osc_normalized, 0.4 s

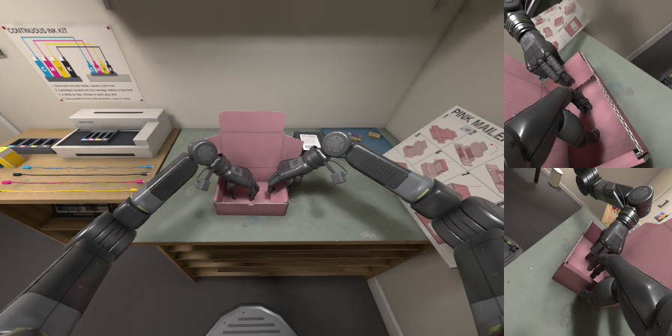R 486 -118 52, 1 7 -100, 3 100 7, 37, tips 14 36 125, 22 93 121, 4 83 129, -12 37 62, -22 38 54. L 487 25 18, 1 -1 -100, 2 100 -1, 41, tips 16 -19 124, 22 -75 126, 5 -75 125, -9 -38 58, -21 -38 54. Base. Head -1 38. Camera 131 -2 510, 71 -1 -70, -1 -100 0

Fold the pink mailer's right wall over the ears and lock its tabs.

[-0.007, 0.006, -0.100, 0.013, 0.016, -0.015, 0.24, 0.021, -0.001, 0.003, -0.002, -0.009, 0.005, -0.013, 0.060, -0.001, 0.036, 0.005, -0.057, 0.000, 0.000, 0.000, -0.003, 0.003, 0.002, 0.000, 0.000, 0.000, 0.46, 0.000, 0.000, 0.000, 0.000, 0.000, 0.000, 0.000, 0.000, 0.000, 0.000, 0.000, 0.000, 0.000, 0.000, 0.000, 0.000, 0.000, 0.000, 0.000, 0.000]
